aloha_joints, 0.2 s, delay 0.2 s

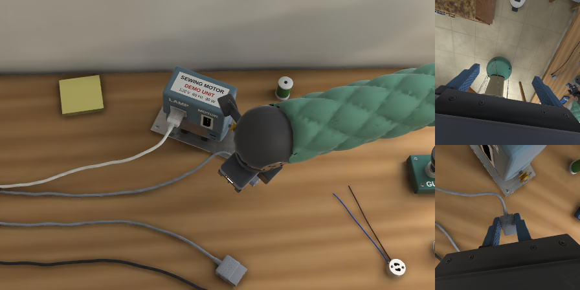R joints 107 114 -120 121 62 -84 59, 388 -755 55, 0 -25 -97, -74 -65 16, 29. L joints 103 22 -66 101 109 -115 86, 640 -33 563, 0 0 -100, 0 -100 0, 110. Torso joints 718. Camera 524 -327 954, -9 -46 -88, -100 7 6
[1.798, 0.386, -1.144, 1.766, 1.903, -2.014, 1.501, 1.00, 1.871, 1.997, -2.094, 2.119, 1.084, -1.466, 1.034, 0.26, 0.718]

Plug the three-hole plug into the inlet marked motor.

[1.799, 0.386, -1.143, 1.768, 1.905, -2.014, 1.504, 1.00, 1.775, 1.872, -2.079, 2.202, 0.856, -1.635, 0.859, 0.00, 0.718]
